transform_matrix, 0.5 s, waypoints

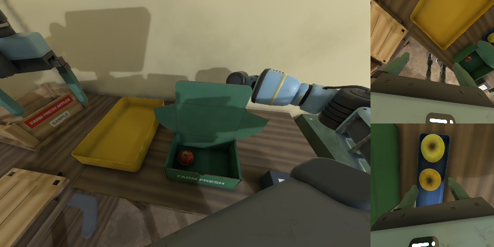R 566 -308 80, 8 33 -94, 98 -22 0, 75. L 500 172 342, 0 0 -100, 0 -100 0, 110. Base. Head -20 46. Camera 192 -28 505, 65 -24 -72, -34 -94 0
right matrix: 0.201 0.977 0.076 0.566 0.918 -0.215 0.333 -0.308 0.341 0.002 -0.940 0.080; gripper: 0.075
left matrix: 1.000 0.000 0.002 0.500 0.000 -1.000 -0.002 0.172 0.002 0.002 -1.000 0.342; gripper: 0.110
base: 0.000 0.000 0.000
head: -0.352 0.799

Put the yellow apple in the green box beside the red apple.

right matrix: 0.203 0.976 0.077 0.568 0.917 -0.217 0.333 -0.298 0.342 0.003 -0.940 0.043; gripper: 0.071
left matrix: 1.000 0.000 0.001 0.501 0.000 -1.000 -0.001 0.172 0.001 0.001 -1.000 0.342
